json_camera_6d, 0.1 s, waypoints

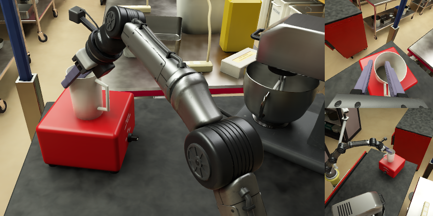R -204 -66 732, -58 34 74, 59 -44 67, 34. Camera 604, 2 -83 -56
{"arm": {"position": [-0.204, -0.066, 0.732], "rotation": [-0.554, -0.831, -0.053, 0.594, -0.440, 0.673], "gripper": 0.034}}

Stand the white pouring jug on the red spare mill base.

{"arm": {"position": [-0.200, -0.069, 0.726], "rotation": [-0.552, -0.832, -0.058, 0.594, -0.442, 0.672], "gripper": 0.034}}
